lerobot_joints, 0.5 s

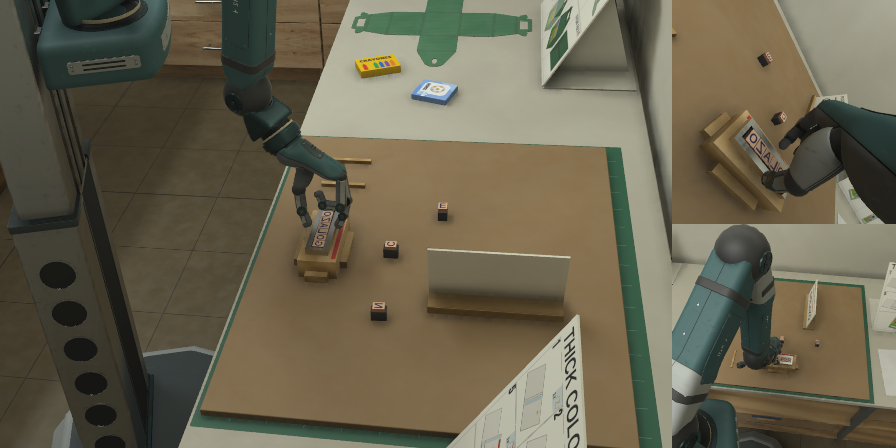R joints 39 54 135 -50 -28, 368 -254 76, -9 -29 -95, 96 -29 0, 21, tips 15 21 124, 15 72 125, 6 43 74. Torso joints 841. Base. Camera 282 -1461 960, 7 80 -59, 99 -13 -6
{"j1.pos": 39.2, "j2.pos": 53.8, "j3.pos": 135.4, "j4.pos": -49.8, "j5.pos": -28.0, "grip.pos": 22, "thumb_x.pos": 15.0, "thumb_y.pos": 21.3, "thumb_z.pos": 124.3, "index_x.pos": 15.1, "index_y.pos": 72.3, "index_z.pos": 125.4, "middle_x.pos": 6.4, "middle_y.pos": 43.3, "middle_z.pos": 73.8, "t1.pos": 840.9, "forward.pos": 0.0, "left.pos": 0.0, "turn_left.pos": 0.0}

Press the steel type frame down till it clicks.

{"j1.pos": 39.2, "j2.pos": 53.6, "j3.pos": 135.5, "j4.pos": -49.6, "j5.pos": -28.0, "grip.pos": 13, "thumb_x.pos": 15.0, "thumb_y.pos": 28.0, "thumb_z.pos": 123.9, "index_x.pos": 15.4, "index_y.pos": 65.8, "index_z.pos": 124.8, "middle_x.pos": 6.2, "middle_y.pos": 43.4, "middle_z.pos": 73.3, "t1.pos": 840.9, "forward.pos": 0.0, "left.pos": 0.0, "turn_left.pos": 0.0}
